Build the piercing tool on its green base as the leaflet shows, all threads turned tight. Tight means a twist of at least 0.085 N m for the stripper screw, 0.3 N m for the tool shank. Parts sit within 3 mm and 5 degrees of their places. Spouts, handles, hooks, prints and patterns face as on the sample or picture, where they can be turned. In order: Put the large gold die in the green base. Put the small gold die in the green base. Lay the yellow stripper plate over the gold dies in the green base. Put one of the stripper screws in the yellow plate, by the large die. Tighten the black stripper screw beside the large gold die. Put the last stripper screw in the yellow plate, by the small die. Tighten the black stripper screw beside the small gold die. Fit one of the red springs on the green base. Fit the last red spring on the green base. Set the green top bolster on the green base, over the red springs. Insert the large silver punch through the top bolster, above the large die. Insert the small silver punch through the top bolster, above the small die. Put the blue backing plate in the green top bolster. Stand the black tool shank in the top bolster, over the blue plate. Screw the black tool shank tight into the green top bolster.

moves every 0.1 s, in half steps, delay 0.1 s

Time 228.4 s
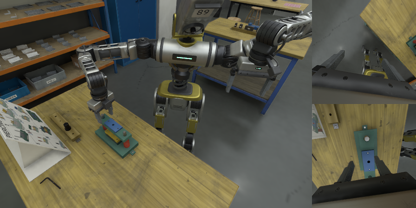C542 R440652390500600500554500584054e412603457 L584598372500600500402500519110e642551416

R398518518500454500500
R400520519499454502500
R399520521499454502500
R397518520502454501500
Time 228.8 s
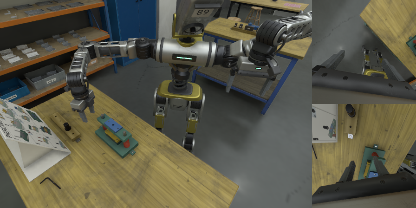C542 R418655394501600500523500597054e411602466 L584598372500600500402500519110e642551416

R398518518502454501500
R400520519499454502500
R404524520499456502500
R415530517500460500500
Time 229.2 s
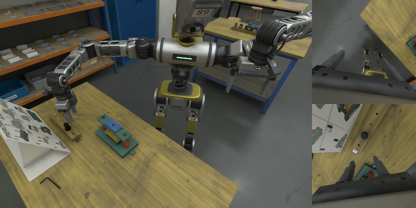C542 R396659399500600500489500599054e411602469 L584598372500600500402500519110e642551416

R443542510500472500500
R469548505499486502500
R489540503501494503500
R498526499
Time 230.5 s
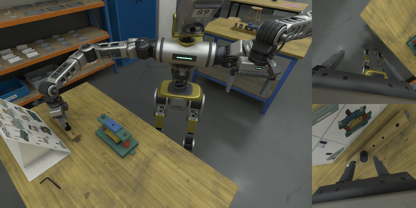C542 R382674402500600500468500595054e411605466 L584598372500600500402500519110e642551416

R501548498
R500540500
R500528500
R500518500e500498496
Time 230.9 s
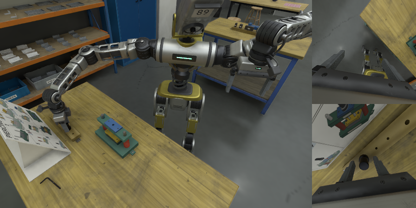C542 R382684402500600500468500595054e412608464 L584598372500600500402500519110e642551416

hold
hold
R500500500
R500500500498500499460
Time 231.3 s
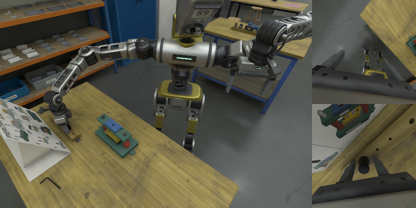C542 R382686402500600500468500595054e412608463 L584598372500600500402500519110e641551416

R501500498498500499460
R500500500500500500460
R500500500500500500490
R500500500500500500490
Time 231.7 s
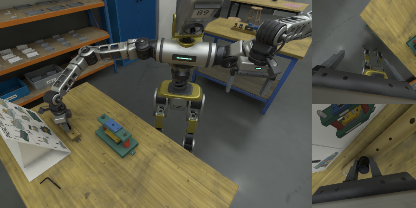C542 R382686402500600500468501595031e412608463 L584598372500600500402500519110e641551416

R500494500500500500490
R500488500
R500488500
R500494500
hold
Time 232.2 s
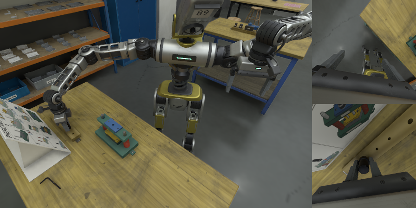C542 R382685402500600500468500595031e412607464 L584598372500600500402500519110e641551416

R500496500
hold
hold
hold
R500486500
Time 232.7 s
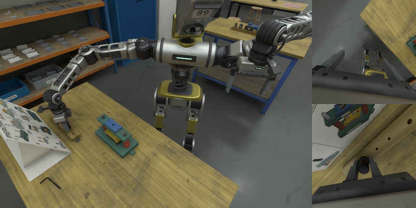C542 R382684402500600500468500595031e412607464 L584598372500600500402500519110e641551416

R501470498500498500500
R508446498500494500500
R521430496500488500500
R547428491500474500500
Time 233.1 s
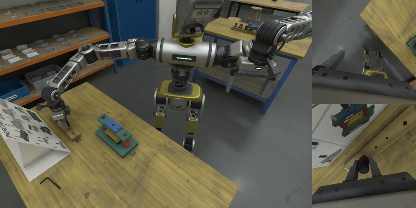C542 R382680402500600500467500594031e411605465 L584598372500600500402500519110e641551416

R574436486500460500500
R590448482502450501500
R597460481502446501500
R603464480501444498500
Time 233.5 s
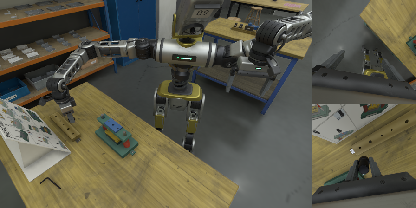C542 R397664399499600500442500581031e411602469 L584598372500600500402500519110e641551416

R602466482501444498500
R601466479501444498500
R601464479498444499500
R601464479498444499500e501498463
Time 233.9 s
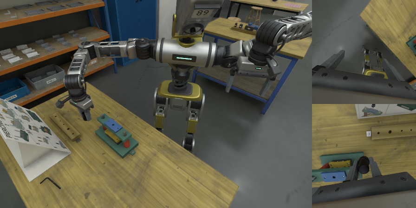C542 R416658395500600500416500554031e411603466 L584598372500600500402500519110e641551416

R600466481501446498500e504492451
R597472481501448498500e508496444
R587484483500452500500
R560508489500466500500
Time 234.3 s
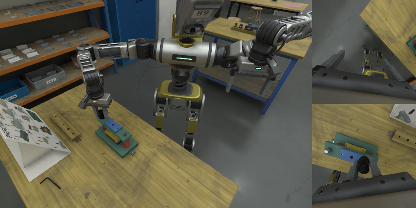C542 R441650390500600500401500510031e412602456 L584598372500600500402500519110e641551416

R532530493500482500500
R513536498
R503526499
R500512500
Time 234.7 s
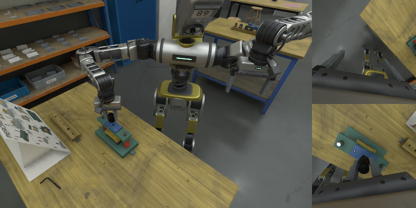C542 R450654389500600500400500493031e413604450 L584598372500600500402500519110e641551416

R499502502500500500500
hold
R500498500
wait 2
R501504498
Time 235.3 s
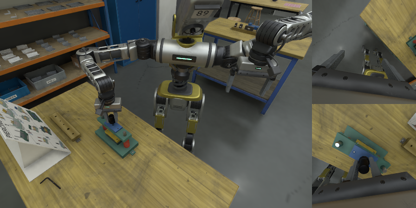C542 R450656389500600500400500493031e413604451 L584598372500600500402500519110e641551416

R501510498501500498500
R501512498
R501512498
R500512500
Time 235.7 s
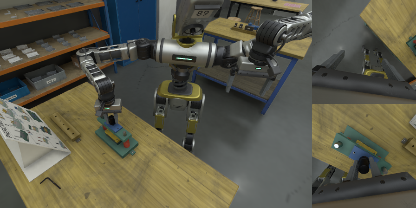C542 R450658388501600501400501493031e414605450 L584598372500600500402500519110e641551416

R500512500
R500506500
R500502500
hold
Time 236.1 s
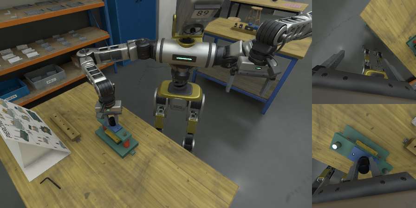C542 R450660388501600501400501493031e414606450 L584598372500600500402500519110e641551416

hold
R500502500500544500500
R501502498500588500500
R501502498500602500500
R501502498500602500500
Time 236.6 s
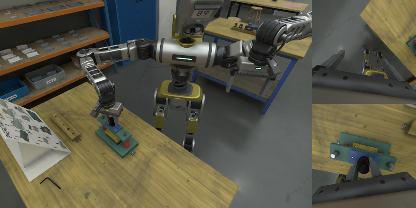C542 R450660388501600501406501534031e414606450 L584598373500600500402500519110e641551416

R501502498500604500500
R501502498500604500500
R501502498500604500500e499496502
R501502498500604500500
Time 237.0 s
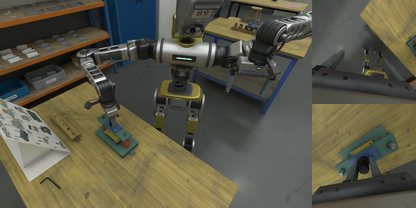C542 R450660388501600500457501590031e414607451 L584598373500600500402500519110e641551416

R501502498500604500500
R501502498500604500500
R501502498500604500500
R501502498500604500500
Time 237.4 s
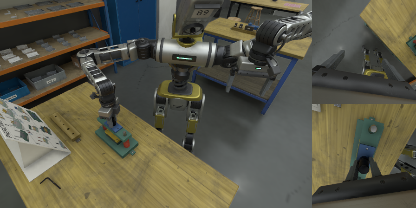C542 R450660388500600499524501597031e414606451 L584598373500600500402500519110e641551416

R501502498500604500500
R500502500500604500500e499498502
R498502499500604500500
R498502499500606500500
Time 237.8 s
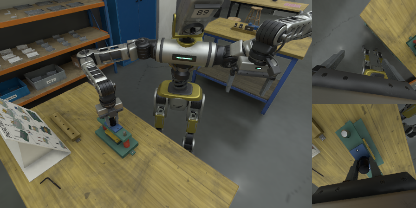C542 R450660388500600499590501543031e414607450 L584598372500600500402500519110e641551416

R498502499498606499500
R500502500498604499500
R500502500500604500500
R500502500500604500500e499494497
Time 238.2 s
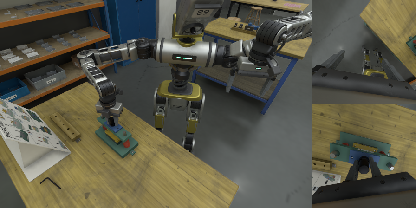C542 R450660388499600500594501466031e414607450 L584598372500600500402500519110e642551416

R500502500498604499500
R500502500498604499500
R500502500498604499500
R500502500498604499500
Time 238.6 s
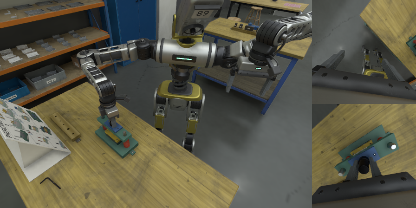C542 R450660388499600501543501410031e414607450 L584598372500600500402500519110e641551416

R500502500498604499500
R500502500498604499500
R500502500498606499500
R500502500498598499500
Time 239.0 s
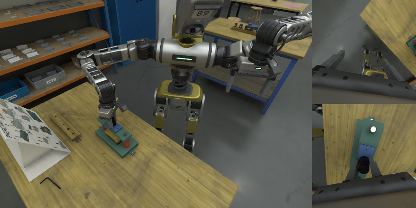C542 R450660388500600501476501403031e414608450 L584598372500600500402500519110e641551416

R500502500498560499500
R500502500498522499500
hold
hold
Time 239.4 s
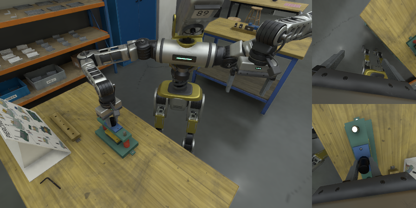C542 R450660388500600501434501425031e414608450 L584598372500600500402500519110e641551416

R500504500500498500510
R500504500500498500508
hold
R498500499498500499500
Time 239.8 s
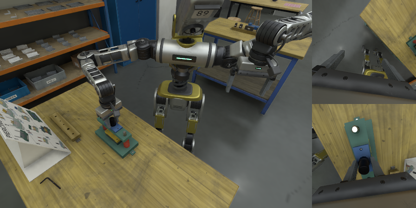C542 R450661388500600501434501425039e414609450 L584598372500600500402500519110e641551416

R500500500498492499500
R500500500500454500500
R500500500500414500500e499494502
R500500500500396500500
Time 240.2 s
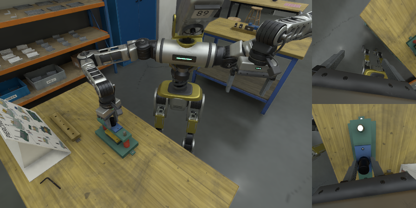C542 R450661388500600501454501411039e414609450 L584598372500600500402500519110e641551416

R500500500498392499500
R500500500498390499500
R500500500500390500500
R500500500500390500500
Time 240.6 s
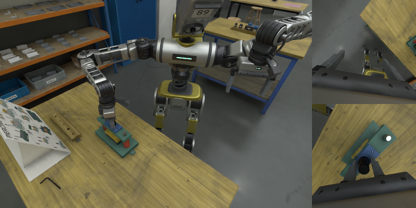C542 R450661388501600500523500403039e414608451 L584598372500600500402500519110e642551416

R501500498500390500500e498492499
R500500500498392499500
R500500500498392499500
R500500500500390500500
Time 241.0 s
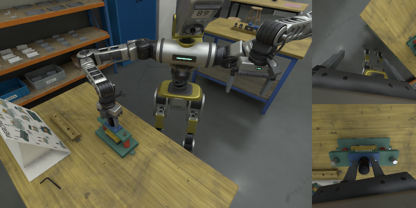C542 R450661388501600500592500460039e414607450 L584598372500600500402500519110e641551416

R500500500500390500500
R500500500500392500500
R500500500500392500500
R500500500500390500500
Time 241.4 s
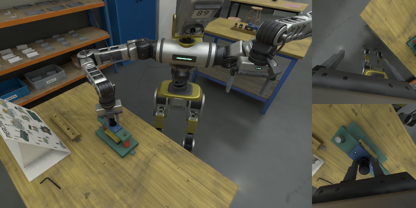C542 R450661388500600501595500530039e414607450 L584598372500600500402500519110e641551416

R500500500498390499500
R500500500498392499500e499490502
R500500500500392500500
R501500498500390500500
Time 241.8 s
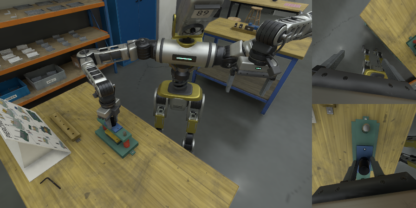C542 R450661388500600500542500591039e414607451 L584598372500600500402500519110e641551416

R500502500500390500500
R500500500500392500500
R500500500500392500500
R500500500500390500500
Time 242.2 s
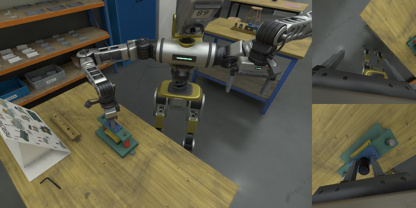C542 R450661388500600500453500588039e414606450 L584598372500600500402500519110e641551416

R500500500500390500500
R500500500500390500500
R500500500500392500500e499496502
R500500500500392500500
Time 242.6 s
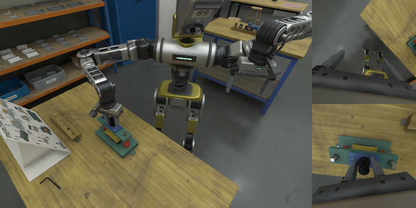C542 R450661388500600500403500525039e414607450 L584598372500600500402500519110e641551416

R500500500500398500500
R500502500500436500500
hold
R500500500500496500500
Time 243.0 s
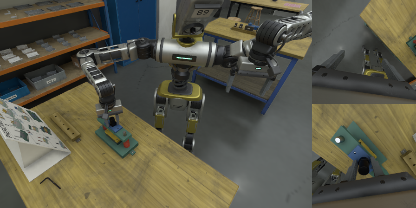C542 R450661388500600500405500467039e414606450 L584598372500600500402500519110e642551416

R500500500500500500461
hold
hold
hold
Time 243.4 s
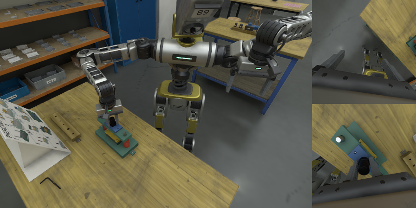C542 R450661388500600500406500467031e414606450 L584598372500600500402500519110e641551416

R500500500499508502500
R500500500500546500500
R500500500500586500500
R500500500499604502500e498496503
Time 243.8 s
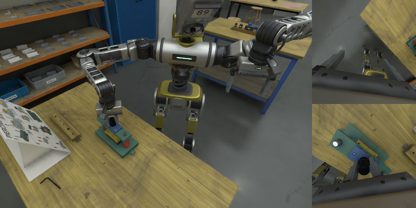C542 R450661388500600500400500490031e414606450 L584598372500600500402500519110e641551416

R500500500500608500500
R500500500500610500500
R500500500500610500500
R500500500500610500500
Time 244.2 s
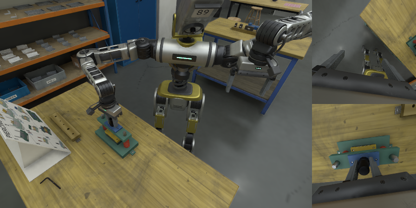C542 R450661388500600500425500566031e414606451 L584598372500600500402500519110e642551416

R500500500500608500500
R501500498500608500500e499494497
R501500498500610500500
R500500500500610500500
